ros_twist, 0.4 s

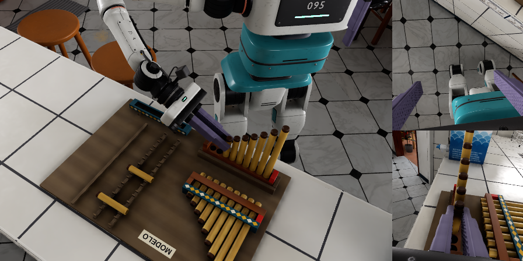R 416 -285 1007, 59 69 -42, 76 -65 0, 14. L 290 97 1200, 0 0 -100, 0 -100 0, 128. Base. Camera 894 -470 1668, -62 14 -77, 17 98 4

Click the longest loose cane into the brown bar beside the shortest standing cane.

right_twist: {linear: {x: 0.000, y: 0.001, z: -0.013}, angular: {x: 0.00, y: -0.01, z: 0.00}}
right_gripper: {position: 0.029}
left_twist: {linear: {x: 0.000, y: 0.000, z: 0.000}, angular: {x: 0.00, y: 0.00, z: 0.00}}
left_gripper: {position: 0.128}
cmd_vel: {linear: {x: 0.000, y: 0.000}, angular: {z: 0.000}}
